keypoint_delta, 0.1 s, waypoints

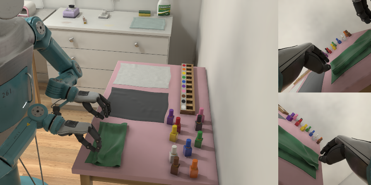R -131 741 880, 53 84 -13, 82 -55 -18, 6, tips 15 36 125, 21 58 126, 4 56 126. L -118 745 1087, 59 80 -7, -80 59 11, 9, tips 15 -32 124, 21 -55 125, 4 -58 126. Base. Camera 1560, 1 51 86, 100 -3 0

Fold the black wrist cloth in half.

R533490494470513509463525512t500505500i500494500m500496500 L534488494469514503458530505t500495500i500504500m500507500
